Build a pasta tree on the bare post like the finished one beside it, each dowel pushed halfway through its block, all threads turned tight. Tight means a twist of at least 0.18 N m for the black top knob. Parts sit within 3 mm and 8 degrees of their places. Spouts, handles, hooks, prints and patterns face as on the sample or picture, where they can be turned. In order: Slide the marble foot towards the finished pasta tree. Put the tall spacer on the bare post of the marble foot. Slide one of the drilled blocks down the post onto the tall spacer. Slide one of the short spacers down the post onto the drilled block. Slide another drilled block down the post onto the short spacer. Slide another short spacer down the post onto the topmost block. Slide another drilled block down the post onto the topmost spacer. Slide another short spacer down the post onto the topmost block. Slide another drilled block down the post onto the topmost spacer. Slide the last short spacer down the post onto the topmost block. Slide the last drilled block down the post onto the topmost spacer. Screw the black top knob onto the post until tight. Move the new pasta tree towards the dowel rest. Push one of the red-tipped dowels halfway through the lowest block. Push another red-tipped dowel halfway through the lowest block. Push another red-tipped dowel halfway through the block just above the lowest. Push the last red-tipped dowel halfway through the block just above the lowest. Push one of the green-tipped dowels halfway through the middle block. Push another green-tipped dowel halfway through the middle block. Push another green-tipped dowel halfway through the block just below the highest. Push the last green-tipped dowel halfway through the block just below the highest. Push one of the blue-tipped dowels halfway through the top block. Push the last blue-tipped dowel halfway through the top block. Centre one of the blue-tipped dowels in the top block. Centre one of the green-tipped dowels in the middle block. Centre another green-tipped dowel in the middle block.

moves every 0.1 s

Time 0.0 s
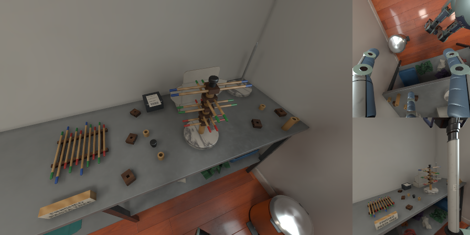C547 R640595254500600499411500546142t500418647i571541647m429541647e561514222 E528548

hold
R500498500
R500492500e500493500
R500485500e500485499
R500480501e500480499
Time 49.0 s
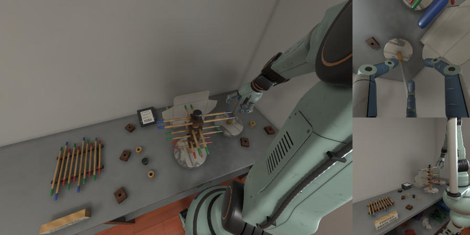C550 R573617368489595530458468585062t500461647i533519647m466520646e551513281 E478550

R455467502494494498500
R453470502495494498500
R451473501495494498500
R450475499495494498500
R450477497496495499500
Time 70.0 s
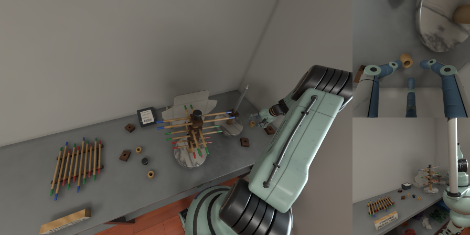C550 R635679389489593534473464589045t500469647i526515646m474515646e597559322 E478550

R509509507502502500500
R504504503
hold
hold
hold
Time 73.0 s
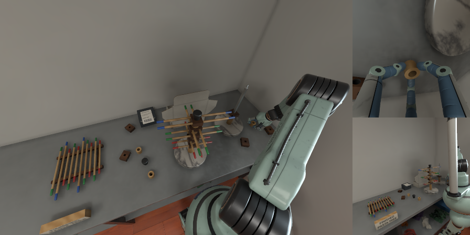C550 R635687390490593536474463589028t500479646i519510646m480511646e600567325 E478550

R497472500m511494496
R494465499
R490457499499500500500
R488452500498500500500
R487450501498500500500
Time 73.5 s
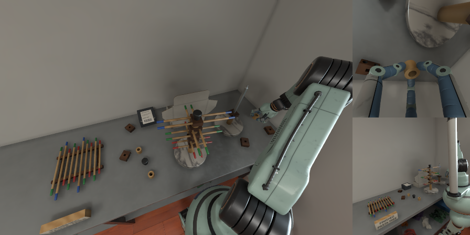C550 R631665390491593535474464590028t500479646i519510646m480511646e593552320 E478550

R486451501498500500500
R485451501
R485450500498500500500
R485451500
R485451501499499500500i490497496m511495495
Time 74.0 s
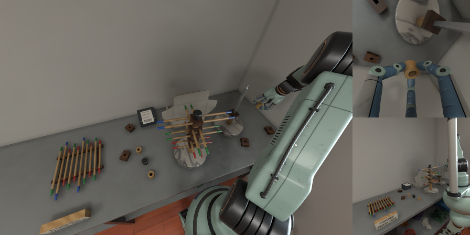C550 R623638390491594532474467591028t500479646i519510646m480511646e582537312 E478550

R485451500
R485451499
R483452499
R480453499
R475456500
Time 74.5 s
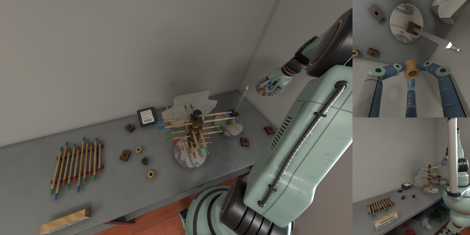C550 R613612390492594532474467591028t500479646i519511646m480511646e572526303 E478550

R470459501
R464466502499500500500
R461474503498500500500
R467484503497500500500
R477491502
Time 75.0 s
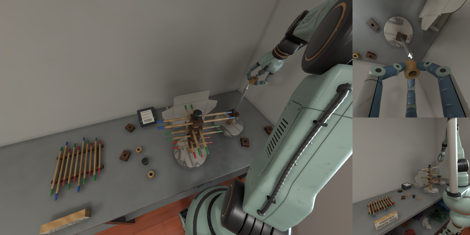C550 R595598390492595529474470592028t500479646i519511646m480511646e561520297 E478550

R488496501
R495499500499499501500
hold
hold
hold
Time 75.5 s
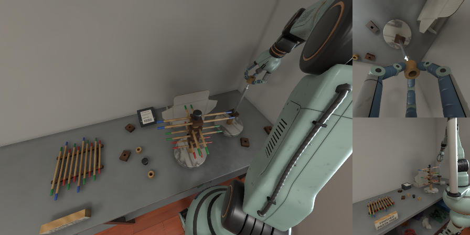C550 R593597390491596528473471592028t500479646i519511646m480511646e560520297 E478550

hold
hold
R500503500500501499500i491495496m510494496
R499510501500501498500
R499515501
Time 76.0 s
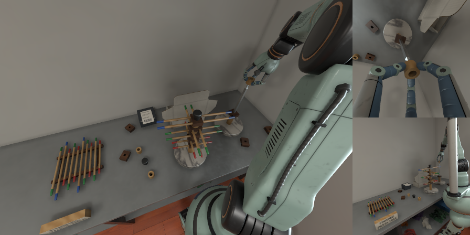C550 R593600391493596528473471592028t500479646i519510646m480511646e560520297 E478550

R500516501
R500515501
R500514500500500499500
R500515499
R500517500502500501500
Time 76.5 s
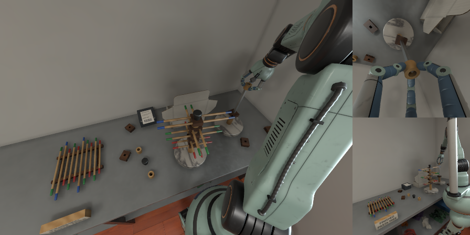C550 R593608391494596529473471592028t500479646i519510646m480511646e560521299 E478550

R500521500505500502500
R501524499509500502500
R501526498511500502500
R501527498511500503500
R502530499509500503500
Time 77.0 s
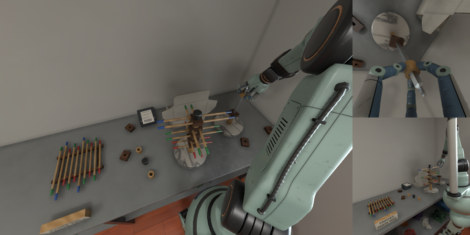C550 R593622391489589544475454585028t500479646i520511646m480512646e562521298 E478550

R502533500506501501500
R501536500503501500500
R501540500
R501543501
R500543501
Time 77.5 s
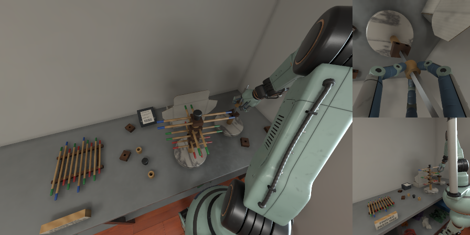C550 R593642391489587548476451584028t500480645i520511646m481513646e567526306 E478550

R500538500
R500530500
R499522500
R499514500
R500509500
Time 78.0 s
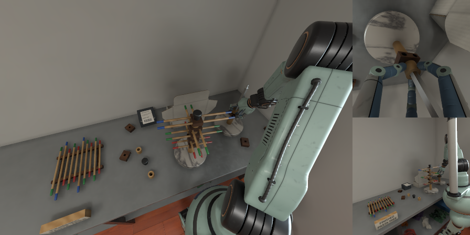C550 R593655390489587548476451584028t500480645i520511646m480513647e571533313 E478550

hold
hold
R500500500
hold
hold
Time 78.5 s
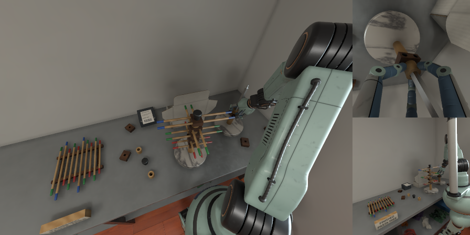C550 R593655390489587548476451584028t500480645i520511646m480513647e571533314 E478550

hold
hold
hold
hold
hold
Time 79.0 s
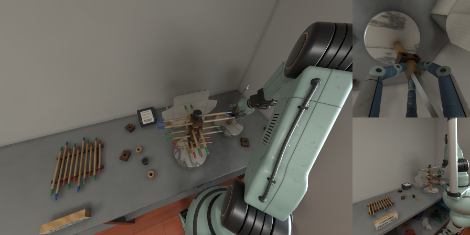C550 R593655390489587548476451584028t500480645i520511646m480513647e571533314 E478550

hold
Rt500502499i495497498m505496498
R499501501t500499500i501500500m499500500
Rt500498500i502501500m498501500
Rt500497500i503502500m497501500
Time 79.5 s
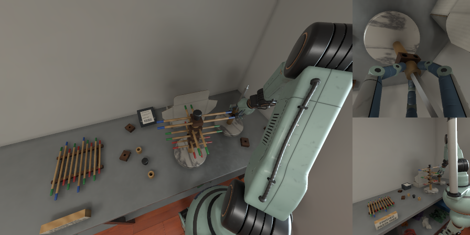C550 R593656390489587548476451584032t500479645i521512646m478515647e571533314 E478550

Rt500497500
Ri501501500
hold
Rt500498501
hold
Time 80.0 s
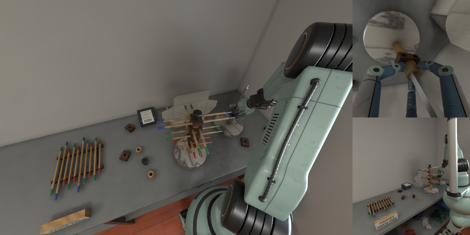C550 R593656391488587548476451584035t500477645i523513646m476515647e571533314 E478550

Rt500498501
Rt500497501m500501500
R500495499t500491502i503502500m497501500
R501488497t500489502i504502500
R503481491t500493501
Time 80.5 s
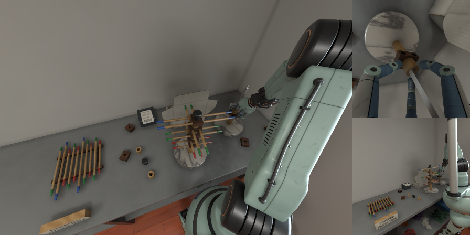C550 R593652389488587548476451584045t500468647i526514646m474516647e571532312 E478550

R505478483t500499500
R508483475498501500500t500493500i508505501m492504500
R510495469496503501500
R512511469493506501500i506504500
R513526470490509501500
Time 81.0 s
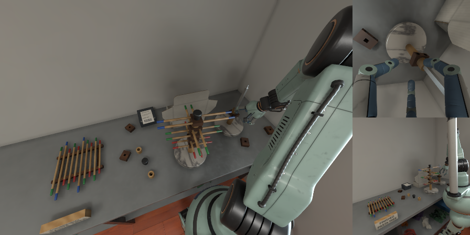C550 R598650375491590542482457588061t500461647i533519647m467520647e570526304 E478550

R513535470488511501500
R513537470487512501500
R512537470487512500500
R513537470488512499500
R513536470488512499500
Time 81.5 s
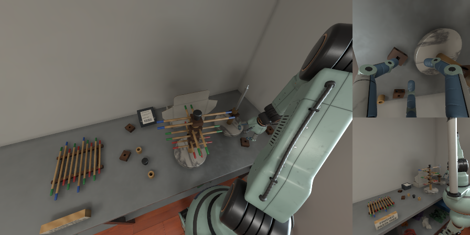C550 R606670358497598522503478598062t500461647i534520647m466520647e578533310 E478550

R513536471488511499500
R510530476490510498500
R507520483494507498500
R504512490496504499500
R502506495
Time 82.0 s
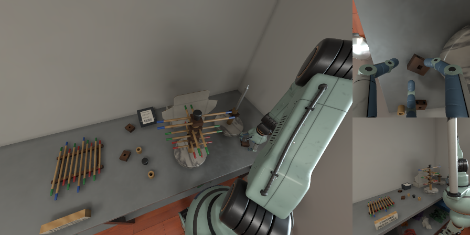C550 R610682348501600509516491598062t500461647i534520647m466520647e584541316 E478550

R500502498499501500500
hold
R500500500
hold
hold
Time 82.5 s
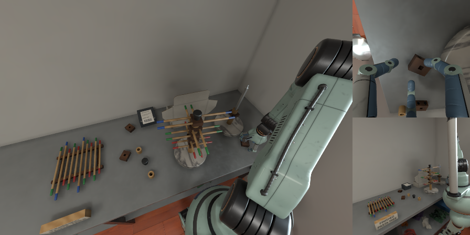C550 R610683347501600508516492598062t500461647i534520647m466520647e584541316 E478550

R500501500
R498508500
R497516500500499499500
R498519500
R499518500
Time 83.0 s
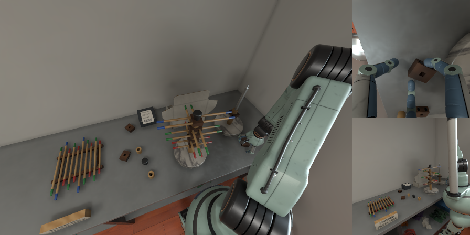C550 R609689347502600508516492598062t500461647i534520647m466520647e585545319 E478550

R500511500
hold
R500500500
Rt500505500i496498500m505497500
hold
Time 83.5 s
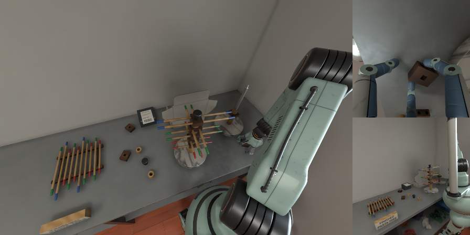C550 R609691347502600508515491598058t500463647i532519647m468519647e586547320 E478550

Rt500505500i496497500m505497500
Rt500505500i496497500m505497500
Rt500505500i496498500m505497500
Rt500505500i496498500m505497500
Rt500505500i500501500m501500499
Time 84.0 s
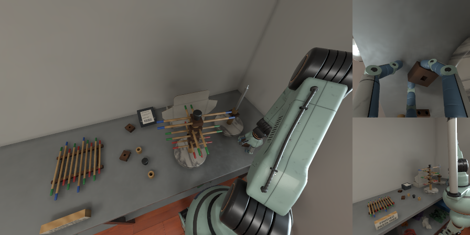C550 R609691347502600508515491598043t500471647i527516647m475515647e586547320 E478550

Rt500505500i501501500
Rt500505500
Rt500505500m499500500
Rt500505500
Rt500505500
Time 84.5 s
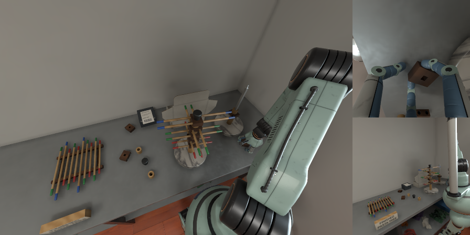C550 R609691347502600508515491598040t500479647i529517647m474515646e586547320 E478550

Rt500505500
Rt500505500
Rt500505500
Rt500505500
Rt500505500
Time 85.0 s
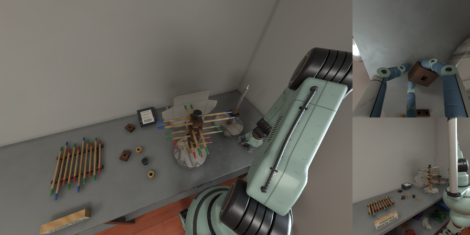C550 R609691347502600508515491598035t500487647i529517647m474515646e586547320 E478550

Rt500505500
Rt500505500
Rt500505500
Rt500501500i498499500m501499500
Rt500506496i491494497m509495497
